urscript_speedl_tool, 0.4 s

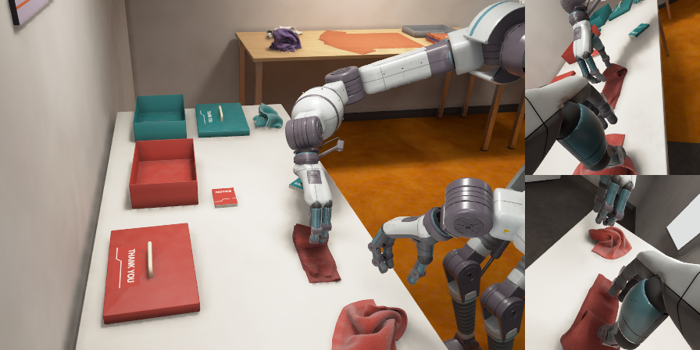R 154 712 1047, 1 100 -3, 11 -3 -99, 54, tips 21 21 153, 30 95 155, 6 96 155. L 312 672 838, -1 100 0, 68 1 -74, 41, tips 22 -27 153, 29 -89 155, 6 -89 154. Base. Camera 789, 1 47 88, 100 -2 0

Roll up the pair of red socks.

speedl(in_tool([-0.001, -0.039, 0.000, -0.11, -0.03, 0.26]), a=5) # right
rq_move(138) # right
set_thumb([0.000, 0.000, 0.000]) # right
set_index([0.000, 0.000, 0.000]) # right
set_middle([0.000, 0.000, 0.000]) # right
speedl(in_tool([0.000, 0.000, 0.000, 0.00, 0.00, 0.00]), a=5) # left
rq_move(168) # left
set_thumb([0.000, 0.000, 0.000]) # left
set_index([0.000, 0.000, 0.000]) # left
set_middle([0.000, 0.000, 0.000]) # left
set_base([0.000, 0.000, 0.000])
